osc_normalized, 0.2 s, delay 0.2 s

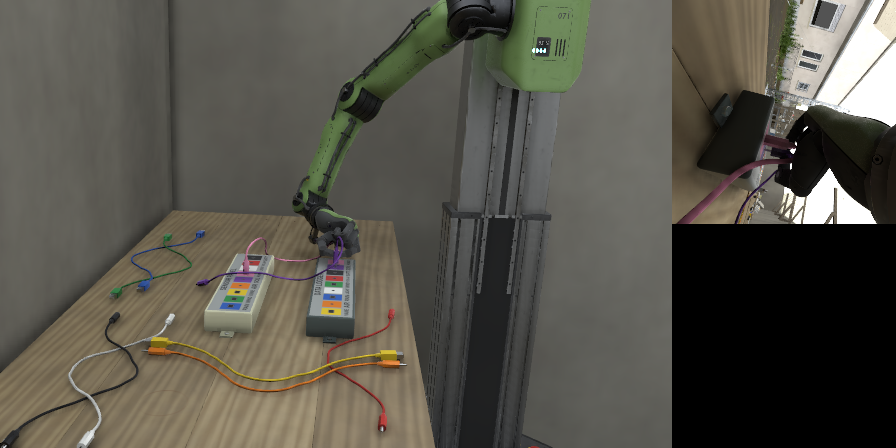R 164 -438 73, 91 -24 -34, 30 94 15, 1, tips 17 35 106, 19 56 108, 6 45 63, -10 44 55. Base. Camera 1578 -546 543, -96 7 -27, 6 100 4

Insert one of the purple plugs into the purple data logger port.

[0.000, 0.000, 0.000, 0.000, 0.000, 0.000, 1.00, -0.009, -0.030, 0.012, -0.010, 0.025, 0.018, 0.000, 0.006, -0.007, 0.000, 0.000, 0.000, 0.000, 0.000, 0.000]
